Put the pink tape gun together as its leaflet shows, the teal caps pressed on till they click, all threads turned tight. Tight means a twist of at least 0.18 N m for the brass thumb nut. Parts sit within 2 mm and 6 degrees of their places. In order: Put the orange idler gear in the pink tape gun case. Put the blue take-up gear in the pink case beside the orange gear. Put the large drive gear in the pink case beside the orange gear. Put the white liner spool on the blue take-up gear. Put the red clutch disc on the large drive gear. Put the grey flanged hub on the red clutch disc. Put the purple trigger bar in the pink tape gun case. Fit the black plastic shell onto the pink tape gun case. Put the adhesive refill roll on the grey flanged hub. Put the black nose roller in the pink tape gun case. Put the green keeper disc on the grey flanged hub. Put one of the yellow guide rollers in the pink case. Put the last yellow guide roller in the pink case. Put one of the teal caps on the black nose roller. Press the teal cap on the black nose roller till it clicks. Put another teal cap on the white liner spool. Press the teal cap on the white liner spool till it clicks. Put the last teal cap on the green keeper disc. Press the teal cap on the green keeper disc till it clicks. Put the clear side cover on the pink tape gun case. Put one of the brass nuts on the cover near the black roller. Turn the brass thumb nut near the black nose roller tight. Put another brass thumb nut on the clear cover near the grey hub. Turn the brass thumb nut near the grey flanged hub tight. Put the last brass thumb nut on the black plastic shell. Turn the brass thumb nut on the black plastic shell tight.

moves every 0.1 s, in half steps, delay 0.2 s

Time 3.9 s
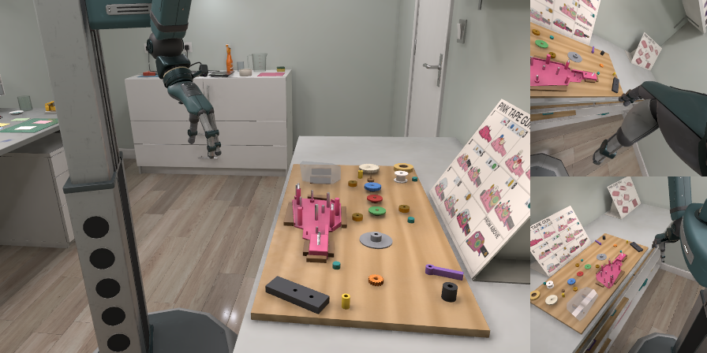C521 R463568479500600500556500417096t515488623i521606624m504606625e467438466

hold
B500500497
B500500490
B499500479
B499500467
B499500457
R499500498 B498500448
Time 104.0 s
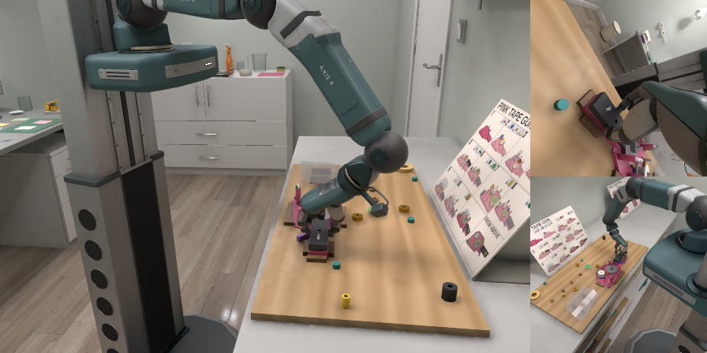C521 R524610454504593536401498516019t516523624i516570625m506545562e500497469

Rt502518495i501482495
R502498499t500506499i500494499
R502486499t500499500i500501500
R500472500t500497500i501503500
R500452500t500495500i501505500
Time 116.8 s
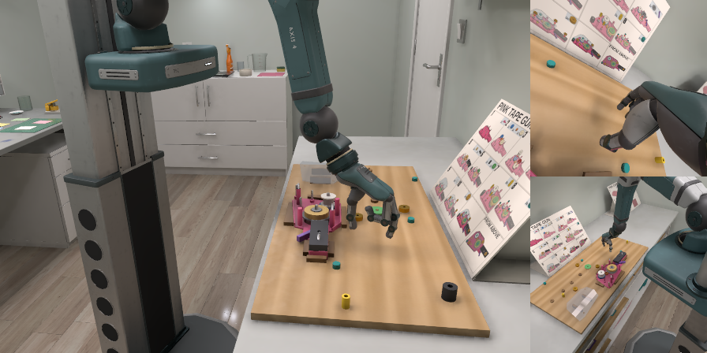C521 R551605444500600501584501446040t515509624i515584625m506543574e499469473

R556500407499508498500
R556500407499508498500
R556500407499506498500
R553500411497506499500
R543508428
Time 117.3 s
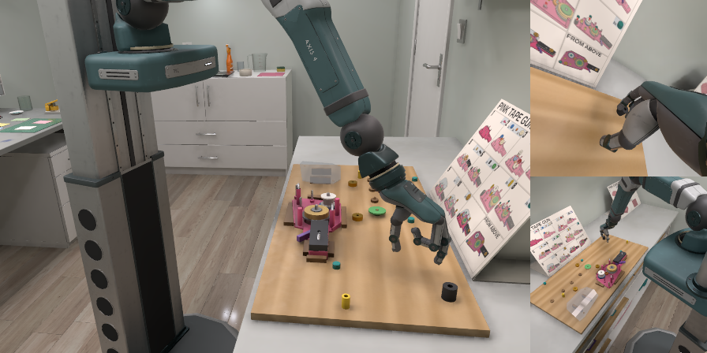C521 R567605420499600501580501440040t515509624i515584625m506543574e498481467

R530516452499502498500
R514514478499502498500
R503506492
hold
R500500500
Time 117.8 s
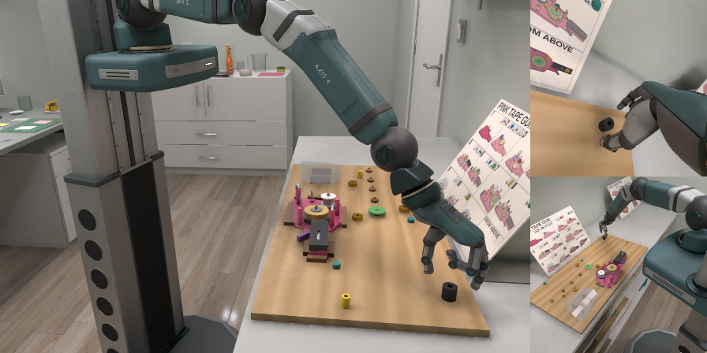C521 R575608407500600500578501438040t515509624i515584625m506543574e497499464

Rt500506500i500494500
R500508500t500512500i500488500
R498516501i500488500
R498520501t500510500i500495500
R500518500t500502500i500495500
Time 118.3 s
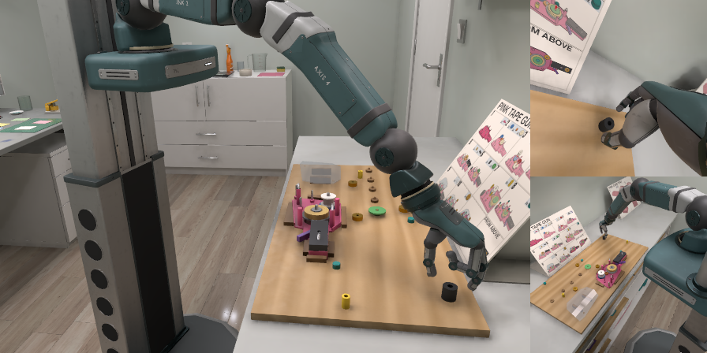C521 R575609406500600500578500438029t515516624i515576625m506543574e497500464

R500518500t500502500i500497500
R500516500t500499500i500499500
R500510500t500507499i501493499m500500499
Rt500502500i500499500m500501500
Rt500507499i500493499m500500499
